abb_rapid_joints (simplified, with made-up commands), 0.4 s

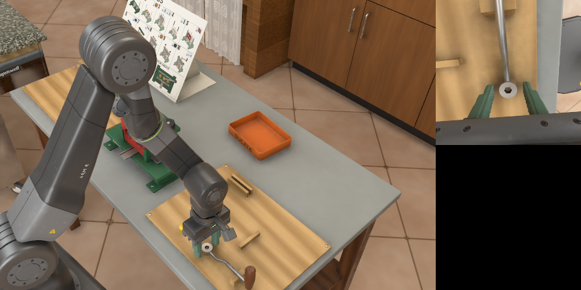R joints 15 43 108 0 29 83, 417 -163 21, 0 0 -100, -99 13 0, 46. Torso joints 443. Base. Camera -76 -620 994, 55 48 -68, 66 -75 1
MoveAbsJ [15.0,42.9,108.2,-0.2,29.0,82.7], v10, fine, tool0;
g_MoveTo 46.1;
Set_torso [443.0];
Set_base [0.0,0.0,0.0];

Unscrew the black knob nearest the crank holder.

MoveAbsJ [9.8,34.7,106.4,0.0,39.1,94.4], v200, fine, tool0;
g_MoveTo 50.1;
Set_base [-0.1,-0.1,0.0];
